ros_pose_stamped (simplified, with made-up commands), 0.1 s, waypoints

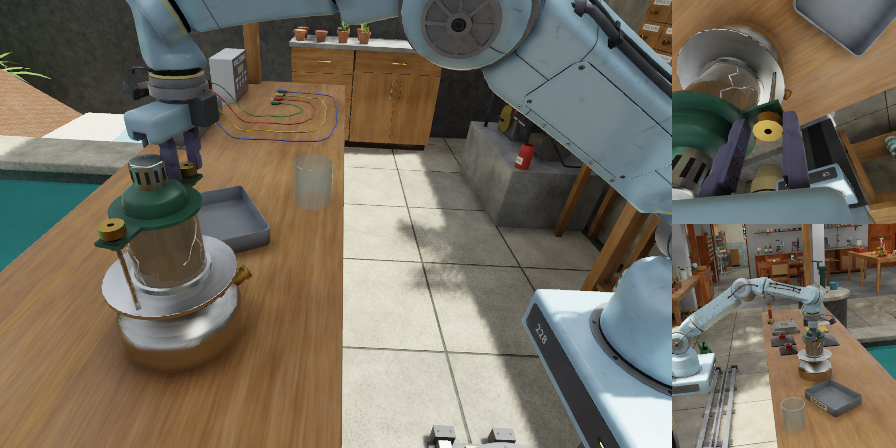R 703 -141 234, 1 -1 -100, -31 -95 1, 33. Base. Camera 504 343 460, -1 -84 -55, -100 -2 5
pose: {position: {x: 0.7033, y: -0.1408, z: 0.2345}, orientation: {x: 0.988, y: -0.157, z: 0.004, w: 0.005}}
gripper: {position: 0.0328}
base: {forward: 0.0000, left: 0.0000, turn_left: 0.000}

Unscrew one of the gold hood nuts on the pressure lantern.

pose: {position: {x: 0.7037, y: -0.1412, z: 0.2346}, orientation: {x: 0.988, y: -0.156, z: 0.004, w: 0.005}}
gripper: {position: 0.0168}
base: {forward: 0.0000, left: -0.0004, turn_left: 0.000}
